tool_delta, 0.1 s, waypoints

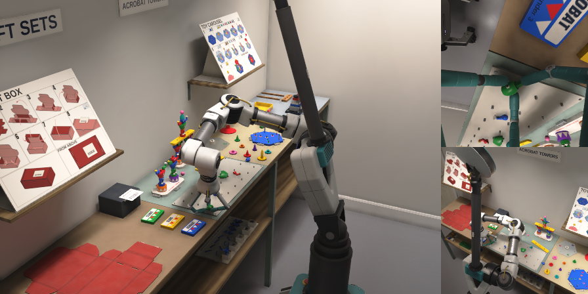R -44 1009 1661, -2 94 34, -86 -19 48, 21, tips 0 -17 167, 15 9 167, -15 9 167. Camera 1002, 0 40 91, 100 0 0

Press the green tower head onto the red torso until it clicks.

R484528490500500500485t500502499i497498498m503498499
